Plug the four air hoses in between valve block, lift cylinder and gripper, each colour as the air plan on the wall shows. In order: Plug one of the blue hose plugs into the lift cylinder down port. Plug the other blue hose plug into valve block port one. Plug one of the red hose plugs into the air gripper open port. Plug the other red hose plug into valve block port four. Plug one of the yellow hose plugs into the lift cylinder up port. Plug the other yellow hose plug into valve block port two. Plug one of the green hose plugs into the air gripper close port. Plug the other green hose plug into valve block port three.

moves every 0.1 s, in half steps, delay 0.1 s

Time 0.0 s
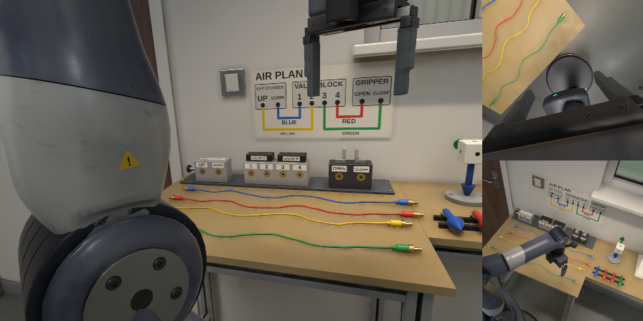C515 R536504351500600500569500427110e470437299

hold
B500500504
B501500515
B502501530
R500500500 B503501544
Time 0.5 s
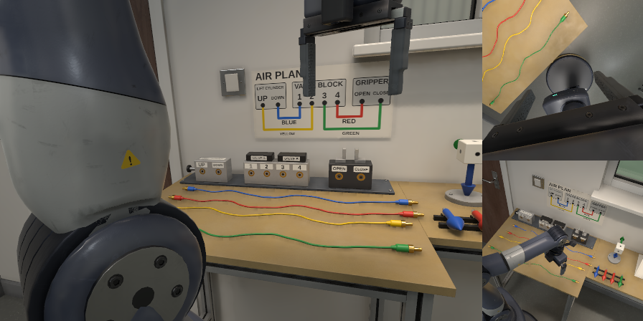C515 R535504353500600500571500430110e470437299

B504501555
B504501563
B505501570
B505501572
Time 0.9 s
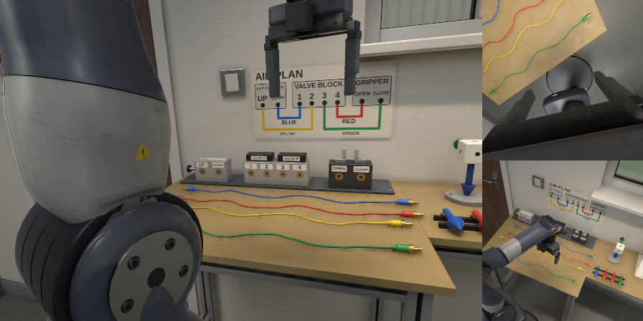C515 R523504366500600499582500443110e470437302

B505502570
B504502565
B504501557
B503500545
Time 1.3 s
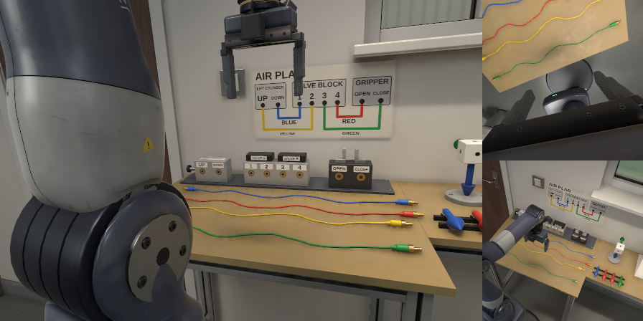C515 R507504380500600499592500461110e468437305

B502500532
B501501518
hold
hold
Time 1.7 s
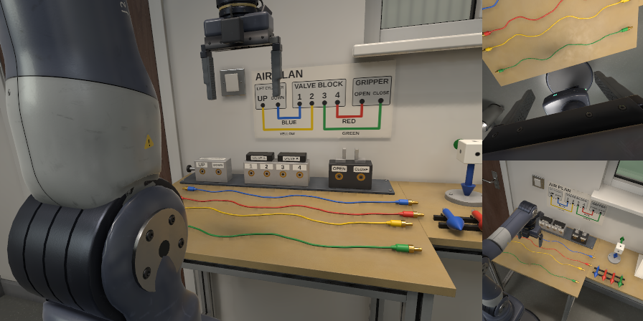C515 R500504384500600499595500469110e467437307

hold
hold
hold
R495506509500498500497
R487514523500492500490
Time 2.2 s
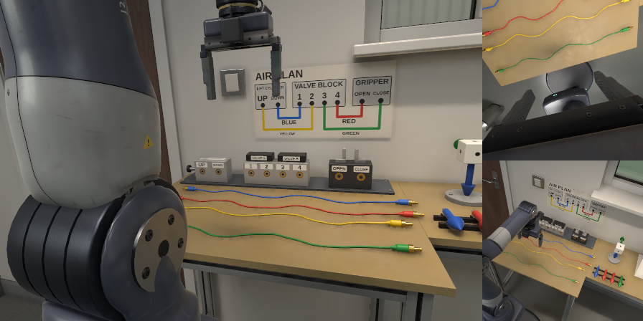C515 R500504384500600499595500469110e467437307

R478528543502486499500
R470538559503478498491
R462548575504468499500
R455554586504462499490
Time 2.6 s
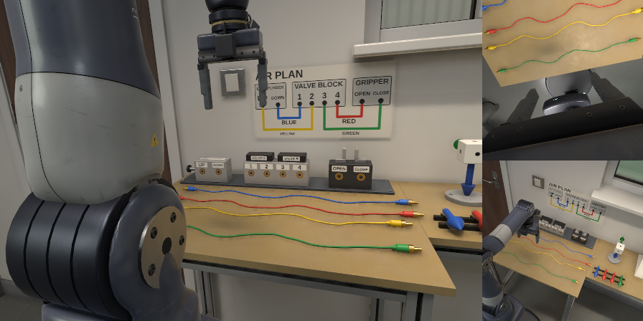C515 R495509393501600500598499479092e469437313

R452556591507454499500
R452556591507450499490
R453556590507448499500
R453556590508446501490
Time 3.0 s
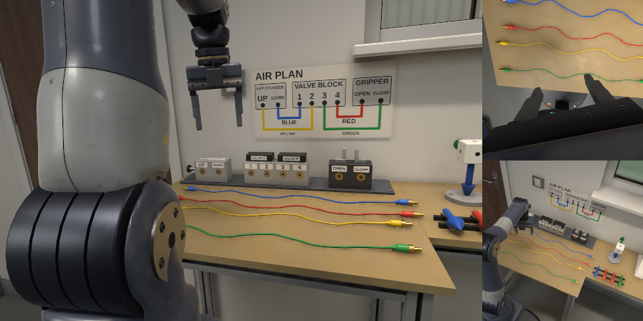C515 R485522412501600504599498512073e471439329

R454552587508446501500
R452552585508446501490
R452554585510444503500
R454554587508446504490
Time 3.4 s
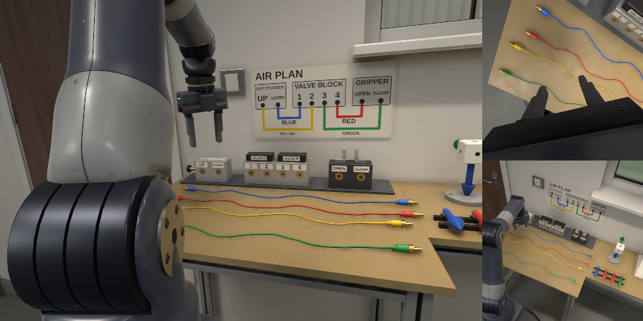C515 R475534432498600509586497551054e470446347

R453554590508448504500
R452556588506450505492
R454562584505452504500
R456568577505458504500
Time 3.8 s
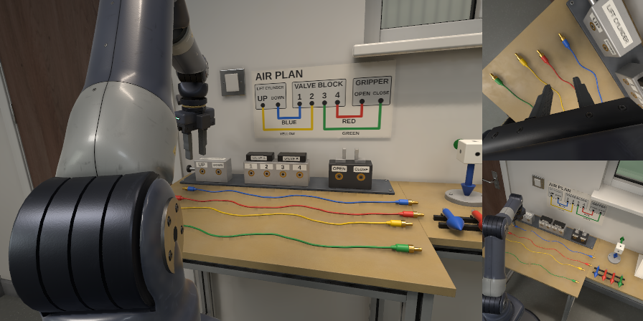C515 R464547451491599511560497580036e468457366

R465568560505468504500
R476564544505476504500
R485548527504484502500
R493532513501492502497
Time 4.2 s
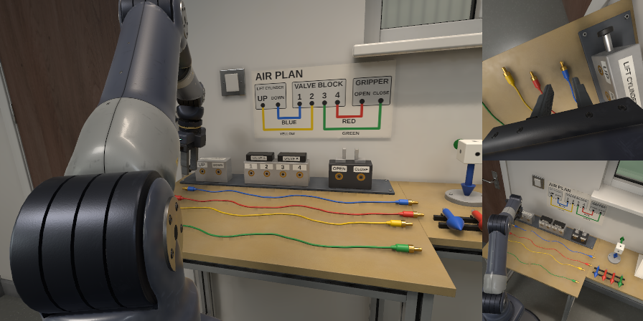C515 R456562465486598510537495593036e465472380

R498514504501498502497
hold
R502496499
hold
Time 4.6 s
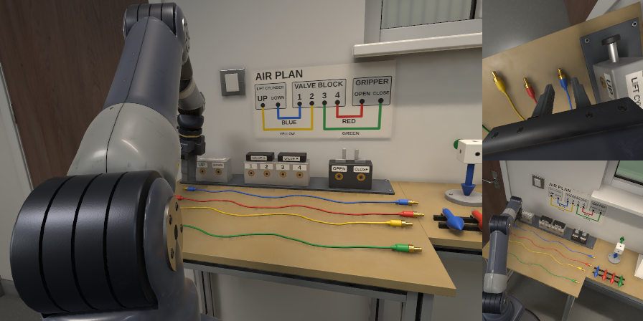C515 R455567467485598510534495594033e465475383

hold
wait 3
R502496496
hold
hold
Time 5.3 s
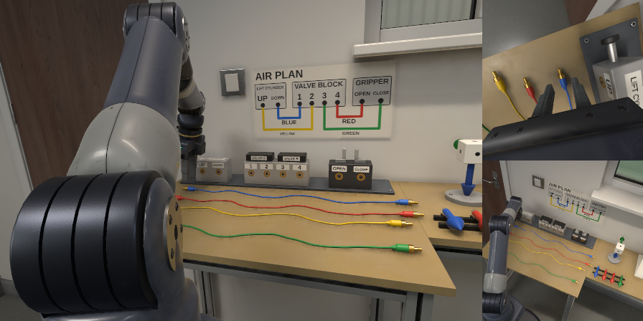C515 R455566467485598511534495594033e465475383

R500498497
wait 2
R500506497
R500516497
R500530497500498500500
R499536498
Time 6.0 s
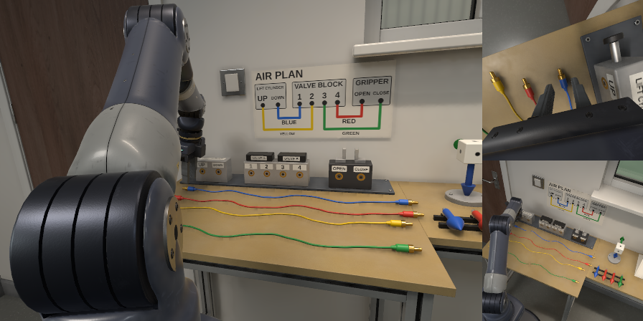C515 R455569467485598511534495594033e465476383

R500532497
R500522497
R502512499
R502506499
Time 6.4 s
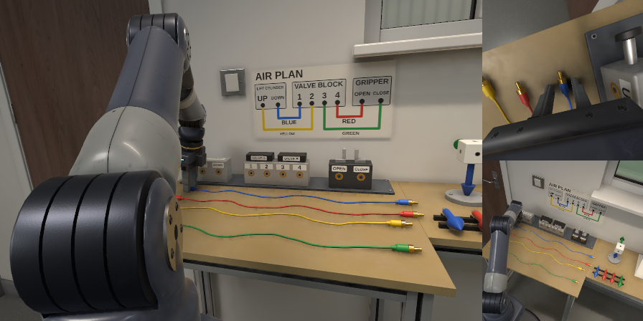C515 R455576467485598510533495594033e465479385

hold
hold
R500498497500500500467
hold
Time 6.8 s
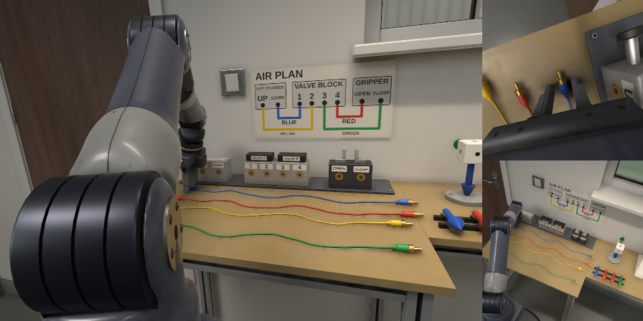C515 R455576467485598510533495594033e465479385

hold
hold
hold
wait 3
R502486499
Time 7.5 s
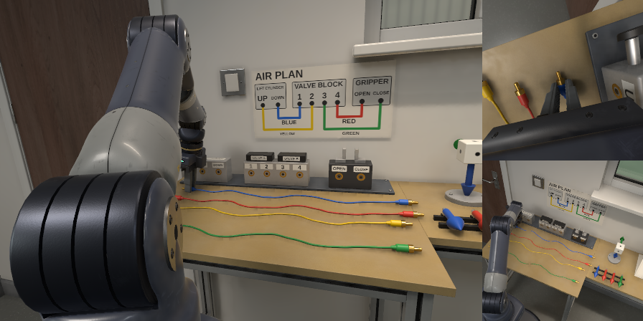C515 R455576467485598510533495594013e465479385

R502474499502504499500
R504470499500518500500
R506476498498532501500
R509480498498544501500
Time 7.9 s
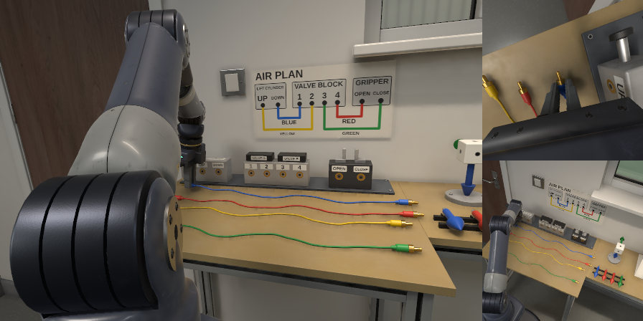C515 R455572467486598511539495592013e465477384

R512482499497550500500
R514484499497550500500
R514486499498552501500
R517488499500554500500
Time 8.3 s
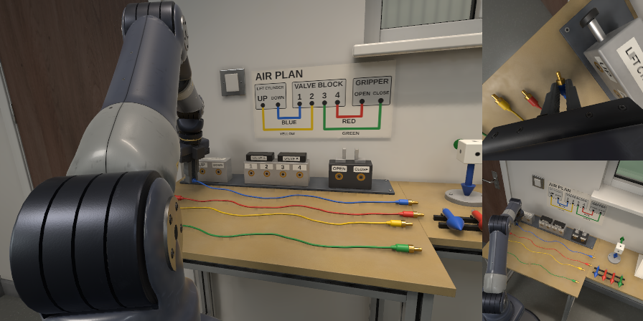C515 R457569467490599514569497573013e465474382

R517490499500552500500
R517494499498552501500
R519496498498554501500
R519496498500554503500
